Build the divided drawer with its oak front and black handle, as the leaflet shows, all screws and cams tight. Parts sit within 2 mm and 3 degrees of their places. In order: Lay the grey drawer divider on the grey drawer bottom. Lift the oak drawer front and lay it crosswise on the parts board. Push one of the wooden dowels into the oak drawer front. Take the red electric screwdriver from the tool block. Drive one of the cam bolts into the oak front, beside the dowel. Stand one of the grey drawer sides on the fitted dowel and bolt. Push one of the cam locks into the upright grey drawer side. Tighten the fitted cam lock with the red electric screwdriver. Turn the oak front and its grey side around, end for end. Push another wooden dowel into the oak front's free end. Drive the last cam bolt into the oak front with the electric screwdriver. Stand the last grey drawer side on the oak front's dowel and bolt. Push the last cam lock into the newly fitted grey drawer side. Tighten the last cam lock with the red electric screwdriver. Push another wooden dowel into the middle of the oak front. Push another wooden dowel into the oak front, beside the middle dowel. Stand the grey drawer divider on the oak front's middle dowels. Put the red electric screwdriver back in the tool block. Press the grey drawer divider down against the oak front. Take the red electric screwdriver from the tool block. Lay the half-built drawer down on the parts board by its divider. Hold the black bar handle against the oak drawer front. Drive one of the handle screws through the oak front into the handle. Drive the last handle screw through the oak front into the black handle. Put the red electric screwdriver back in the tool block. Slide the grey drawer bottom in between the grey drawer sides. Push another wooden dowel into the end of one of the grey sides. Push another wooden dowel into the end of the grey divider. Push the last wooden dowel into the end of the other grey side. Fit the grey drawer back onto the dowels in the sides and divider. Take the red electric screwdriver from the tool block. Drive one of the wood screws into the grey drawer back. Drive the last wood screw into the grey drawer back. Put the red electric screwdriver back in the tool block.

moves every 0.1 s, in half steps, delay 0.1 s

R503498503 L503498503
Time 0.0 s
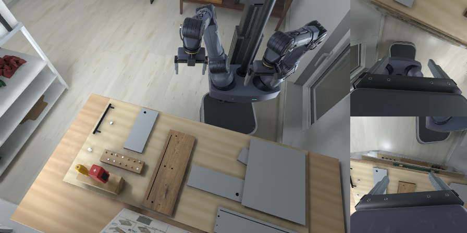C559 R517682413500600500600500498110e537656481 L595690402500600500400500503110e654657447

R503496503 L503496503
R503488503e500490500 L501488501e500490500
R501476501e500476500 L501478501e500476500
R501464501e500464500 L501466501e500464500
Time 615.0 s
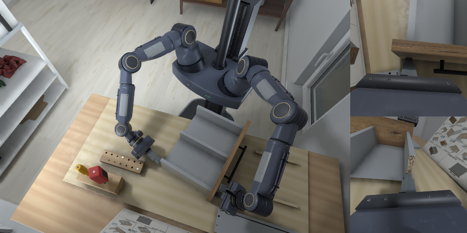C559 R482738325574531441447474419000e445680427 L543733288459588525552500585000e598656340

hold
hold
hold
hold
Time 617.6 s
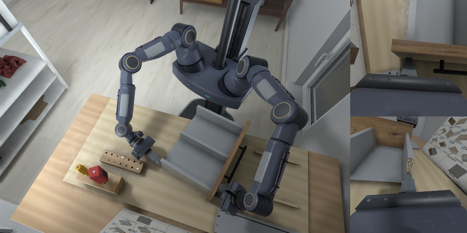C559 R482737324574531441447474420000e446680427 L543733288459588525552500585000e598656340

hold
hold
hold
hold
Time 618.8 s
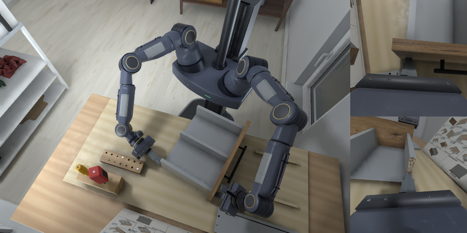C559 R483738325575530442447474419000e446681427 L543734288458587527553499585000e598658340

R489500512
hold
hold
R499498501 L500500503
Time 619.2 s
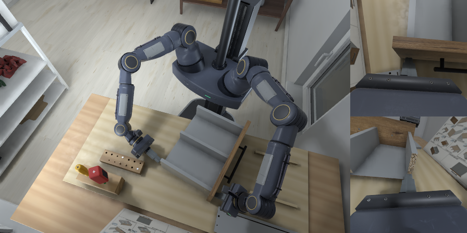C559 R481739327576531442448475419000e445681428 L543733287457586528553500585000e599658340

hold
L501496501
R492500509 L507484498
R482500514499500501518 L512470495
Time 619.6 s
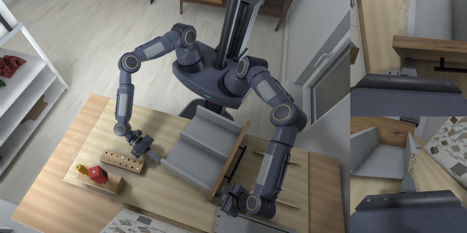C559 R481739327576531442448475418000e445681428 L544733287457586528553499585000e599658340

R473498519499498504500 L517460493
R471498520498494509500 L515462495
R477496517497488519500 L510476498
R486494509495484527500
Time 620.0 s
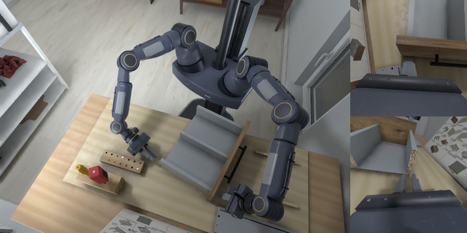C559 R476739330576534444451472417018e443680430 L547726285457586528553500585000e599656341

R492490503493482532500
R490490505492480533500
R490490505492480533500
R489490503493480532500
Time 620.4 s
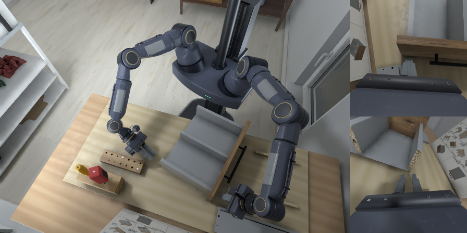C559 R473738331573548452471459414018e446673427 L547726285457586528553500585000e599656341

R486490504495480533500
R486488504493480532500
R485488505493480532500
R483490504493480532500 L500498503
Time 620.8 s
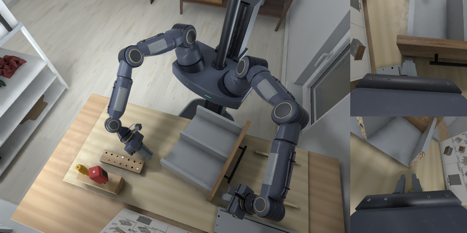C559 R471736331567563460494451413018e450667424 L547726285457586528553499585000e599656341

R480490501493480532500
R479488500493478532500
R479488500493478532500
R479490500492480530500
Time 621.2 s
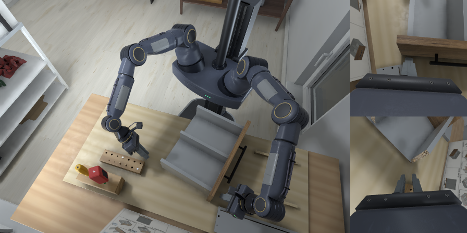C559 R467734331556576467519449416018e454662422 L547726285457586528553499585000e599656341

R477492498492480530500
R476490497493478532500
R474492496493478532500
R473492495493478532500
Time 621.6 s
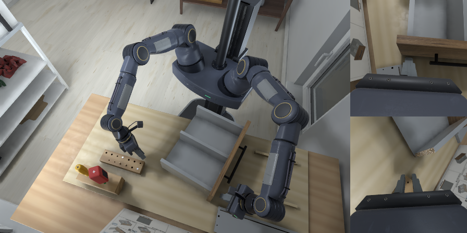C559 R462732330543585471542452423018e458659420 L547726285457586528553499585000e599656341

R470492495493478532500
R473492495493478532500
R470494492492478530500
R471494490493478529500
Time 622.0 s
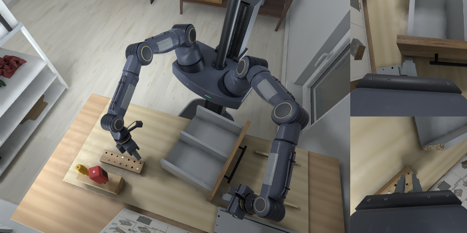C559 R456731328528592472564461433018e462656417 L547726285457586528553499585000e599656341

R470494489495478530500
R471494488495476530500
R472494489495476530500
R470496489493478529500
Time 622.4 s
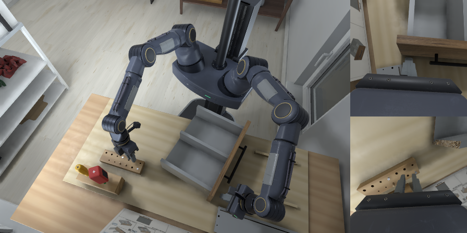C559 R449730325512595473581474447018e465656415 L547726285457586528553499585000e599656341

R474494487492478530500
R474496487493476532500
R477498487496478529500
R478506489496482526500
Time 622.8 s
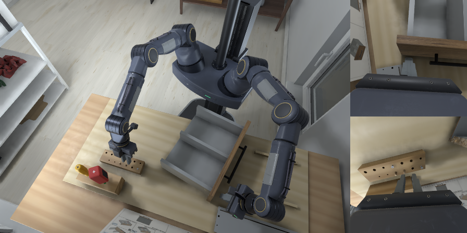C559 R444729322497595470592491462018e468655414 L547726285457586528553500585000e599656341

R486520495497488516500
R494530500498494509500
R497522503
hold
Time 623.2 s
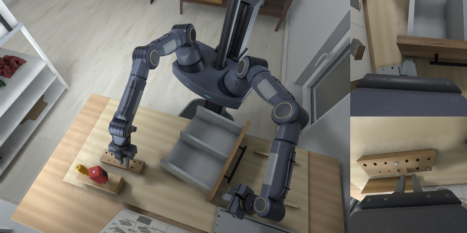C559 R441734321489594468595501470018e469656412 L547726285457586528553499585000e599656341

R499498504
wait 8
L499498504
hold
hold
hold
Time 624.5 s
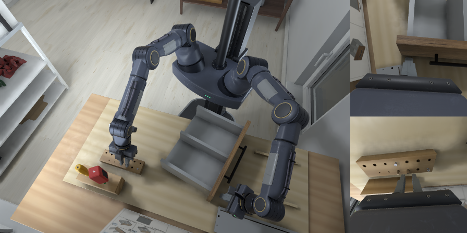C559 R441734321489594468595501469018e469657412 L547726285457586528553499585000e599656341

R500508503
R500516503
R499522504
R499522504
hold
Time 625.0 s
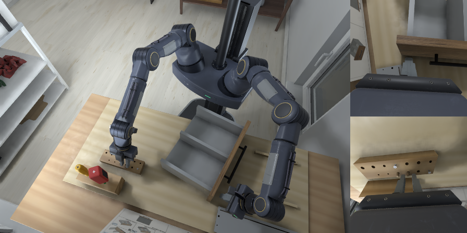C559 R441737321489594468595501469018e469658412 L547726285457586528553499585000e599656341

R500504503
hold
hold
R502498504500500500482
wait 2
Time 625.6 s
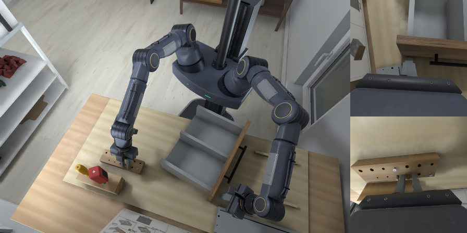C559 R441739321489594468595501469018e469659412 L547726285457586528553499585000e599656341

hold
hold
R500498503
hold
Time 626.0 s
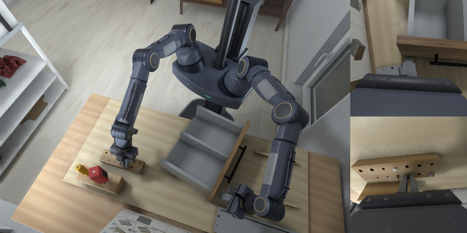C559 R441739321489594468595501469006e469659412 L547726285457586528553499585000e599656341

hold
R500476503 L524480530503500503500
R500452503 L551464556507500507500
R506442508500502494500 L564458578508500509500
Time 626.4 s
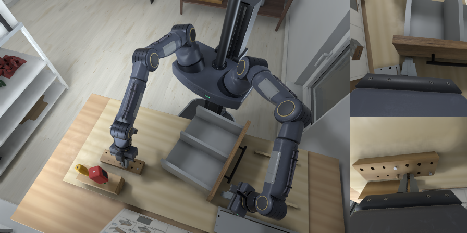C559 R441737321489594468595501469006e469658412 L550724288456585529553499585000e601654342

R509454514499504489500 L559466593508500512500
R517474523499508477500 L554476599508500515500
R527486532498514469500 L551482602508500515500
R535496539498516463500 L543492600508500518500e561466555
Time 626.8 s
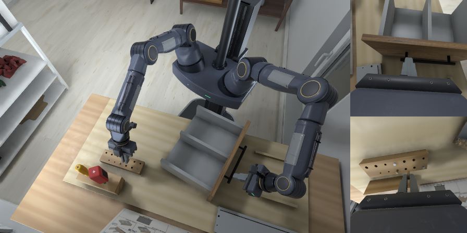C559 R444729324498595467593490465006e468653415 L563718306448579533553499585000e617641352

R536498540499516462500 L529498590508500518500e551478545
R538502542501514463500 L512514562e531494522
R539504540501514463500e461494535 L496524529
R541506542501516463500e458498538 L487532512
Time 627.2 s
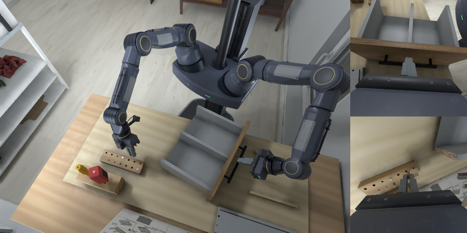C559 R452729331518592466583467455006e461648422 L568719321441572536553500585000e628635362

R542506543501516463500e460498539 L486530509
R544504544501516463500 L492518509
R544506544501516463500
R542506543501516463500
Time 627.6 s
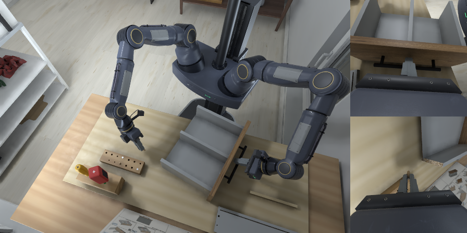C559 R461730339537585462566447446006e453647431 L566725322441572537553500585000e628638360

R543508541501516463500
R543506541501516463500
R542506540499516465500
R543506541501518463500
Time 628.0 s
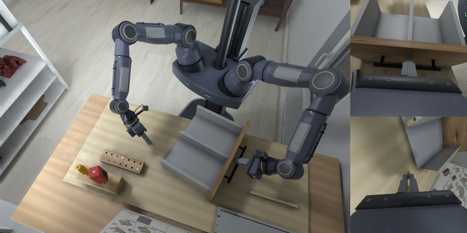C559 R470732347553573457543433440006e446648439 L566725322442572537553500585000e628638360

R542506540501518463500
R543506539501518463500
R542506537499516465500
R540506536499516465500
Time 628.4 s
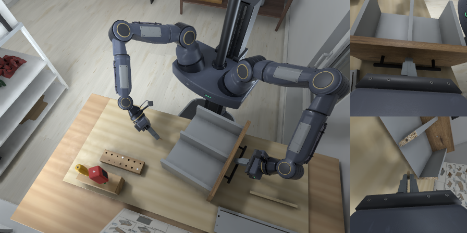C559 R480734354564557449516425436006e438653448 L566725322442572537553500585000e628638360

R540506536501518463500
R540506533501518463500
R539506532501518466500
R536504529501518466500
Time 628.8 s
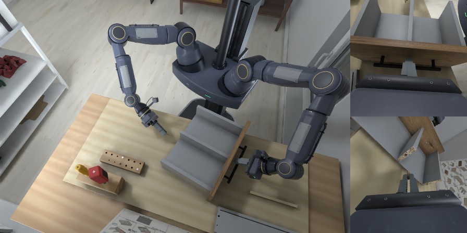C559 R488735361569540440489424436006e431664457 L566725322442572537553500585000e628638360

R534502525500518467500
R532502515498516472500
R532500507499512480500
R531498495499506489500
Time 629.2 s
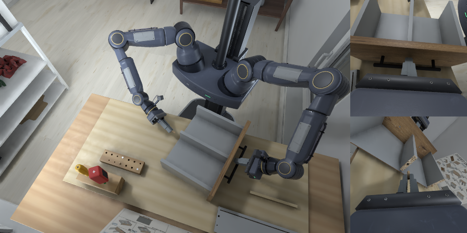C559 R495736365568525431465429439006e427681466 L566725322442572537553500585000e628638360

R532498488
R522500490
hold
hold
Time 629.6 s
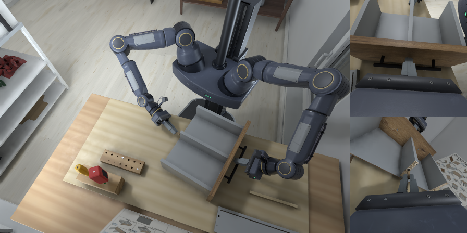C559 R500736362568523430462430440006e427687465 L566725322442572537553500585000e628638360

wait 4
R504498498
R510498495
R511498494
R508498497
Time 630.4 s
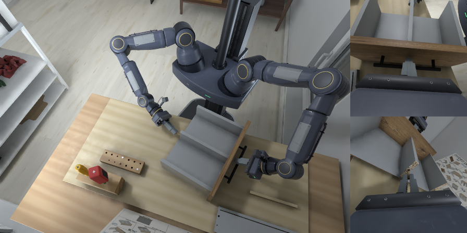C559 R501736362568523430462430440006e427687464 L566725322442572537553500585000e628638360

R508498497
R510498498
R508498497
hold
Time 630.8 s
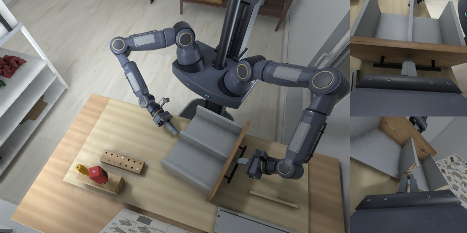C559 R502736361568523430462430440006e428688463 L566725322442572537553500585000e628638360

hold
hold
hold
hold
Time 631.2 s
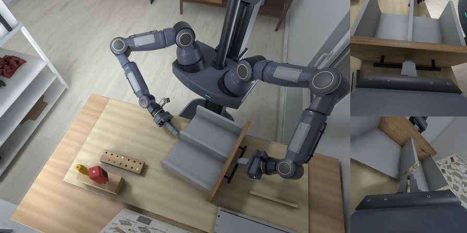C559 R503736361568523430462430440006e428688463 L566725322442572537553500585000e628638360

hold
hold
hold
hold
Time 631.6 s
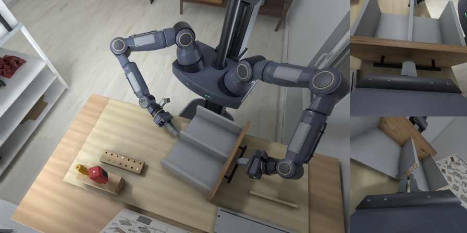C559 R503736360568523430462430440006e428688463 L566725322442572537553500585000e628638360

hold
hold
R503498503500500500512
hold
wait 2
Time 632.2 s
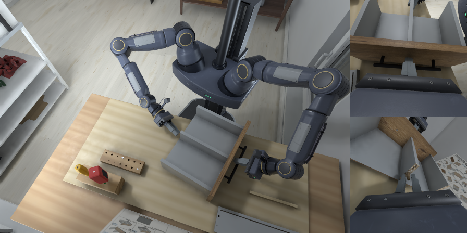C559 R503736361568523430462430440018e428688463 L566725322442572537553500585000e628638360

hold
hold
R497498503
R493498507 L496498504
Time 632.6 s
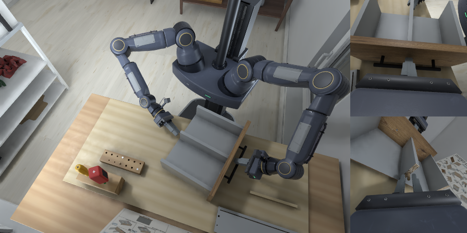C559 R503736361568523430462430440018e428688463 L566725322442572537553500585000e628638360

R488496513 L493498507
R485496516
R487496515
R492498512
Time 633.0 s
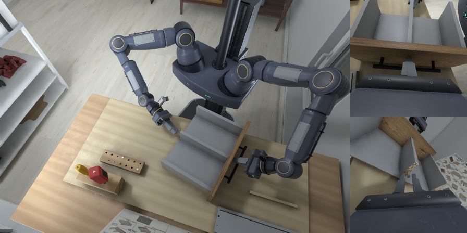C559 R501735363568523430462430440018e427687465 L565725323442572537553500585000e628638360

hold
hold
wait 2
R500498500499500499482
hold
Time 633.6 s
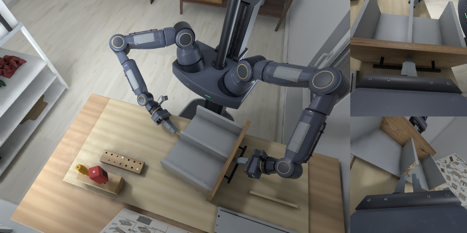C559 R500735364568523430462430440018e427686466 L565725323442572537553500585000e628638360

R500498503500500500500
hold
hold
hold
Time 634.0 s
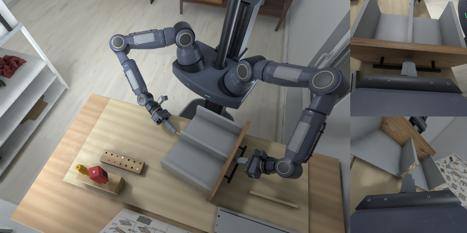C559 R500735364568523430462430440000e427686466 L565725323442572537553500585000e628638360

R504500498 L497498503
R508498497
R512498495 L496498504
R514498496 L496498504
R517498493 L496500504
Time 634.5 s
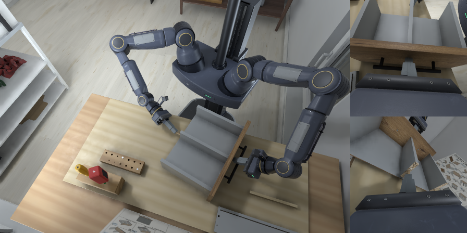C559 R501735363568523430462430440000e427687466 L564725323442572537553500585000e627637360

R518498492 L495500506
R522496490 L493500507
R525496490 L491498508
R526496489 L489498509
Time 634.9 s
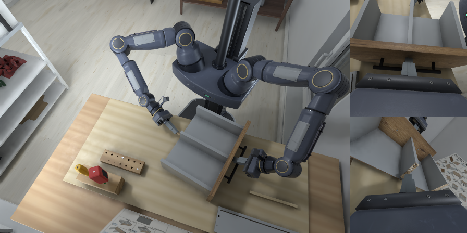C559 R502735362567523430462430440000e427688465 L564725323442573536553500585000e627637360

R529496488 L488500511
R532496485 L485500511
R535496485 L484500512
R536496484 L482500514
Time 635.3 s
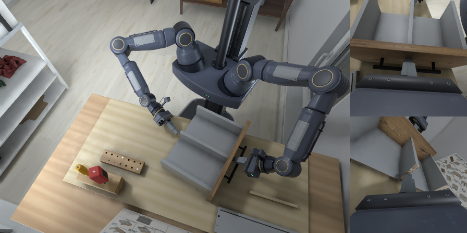C559 R503735361567523430462430440000e428688464 L564725323442574535552500585000e627637360

R539496484 L478500515
R540496482 L478500515503502505500
R543496482 L475498516
L474500517
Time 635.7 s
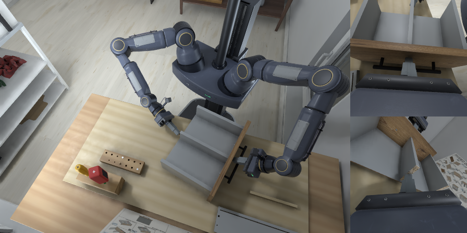C559 R504735360567524429461430440000e428689463 L564725323443574535552500586000e627636360

hold
hold
hold
R531498490 L480498514
R522498493 L485498511
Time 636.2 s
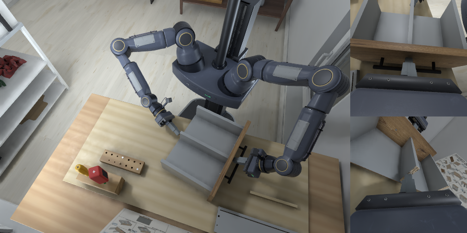C559 R504735360566524429461430440000e428689463 L564725323443574535552500586000e627636360

R515500498 L492500509
R507500501 L498500506
R499500504 L504498501
R493500507 L510498498
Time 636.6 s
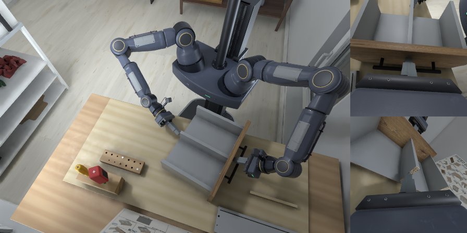C559 R505735360568523430462430440000e428689463 L564725323442573536552500585000e627637360

R493500507
hold
hold
hold
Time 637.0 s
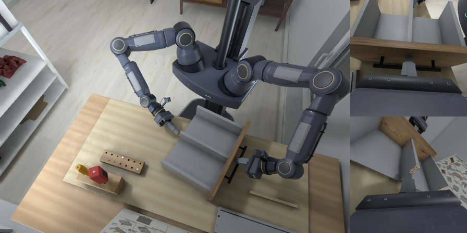C559 R504735361568523430462430440000e428689463 L566725323441572537553500585000e628638360

R480498514 L507484498
R462500522500498503518 L514468494
R458500514501492514500 L518460492
R469498496503486524500 L517464493
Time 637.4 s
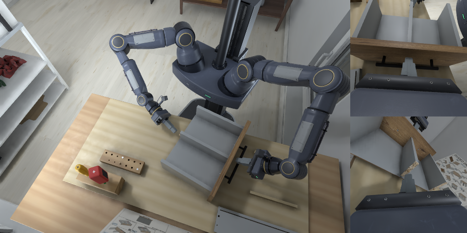C559 R499735364568524431463429439000e427686466 L567721322441572537553500585000e628637361

R472494480505484531500 L510478495
R470494476503482535500 L503490500
R469492475502482534500
R464492474501482535500 L500498503
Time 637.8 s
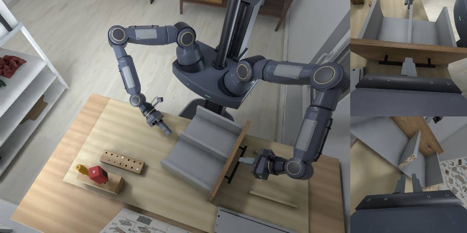C559 R492735360569541440488426434018e430667457 L569717320441572537553500585000e628635362

R462492474502482537500
R459492474502482537500
R456492471501484535500
R455494473499484534500
